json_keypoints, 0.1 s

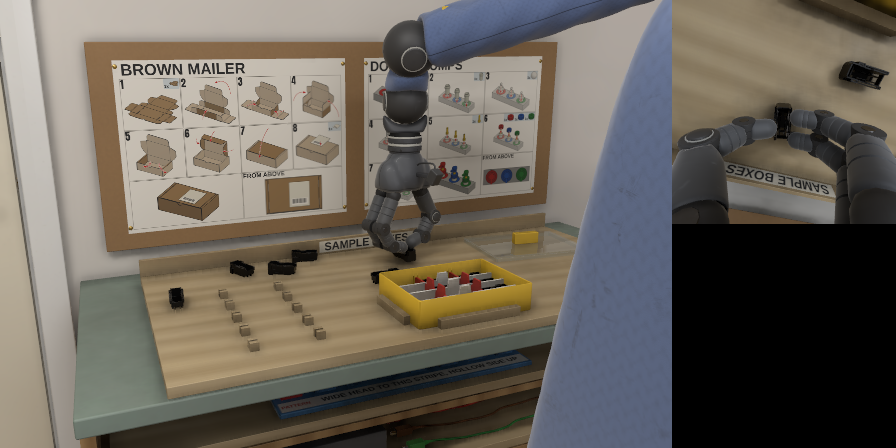R 803 -137 41, 0 0 -100, -17 99 0, 14, tips 0 -20 159, 15 16 160, -15 16 160. Base. Camera -125 426 364, 88 -41 -25, -42 -91 -1
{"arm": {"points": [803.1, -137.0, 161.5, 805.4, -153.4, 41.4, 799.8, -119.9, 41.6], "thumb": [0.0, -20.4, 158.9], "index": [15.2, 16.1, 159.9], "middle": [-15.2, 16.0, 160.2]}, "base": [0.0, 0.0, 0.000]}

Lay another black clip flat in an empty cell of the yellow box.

{"arm": {"points": [800.8, -137.2, 185.8, 802.5, -146.5, 65.8, 798.1, -127.0, 65.9], "thumb": [0.0, -13.0, 154.8], "index": [15.2, 10.6, 157.1], "middle": [-15.2, 10.5, 157.3]}, "base": [-0.1, 0.2, 0.000]}
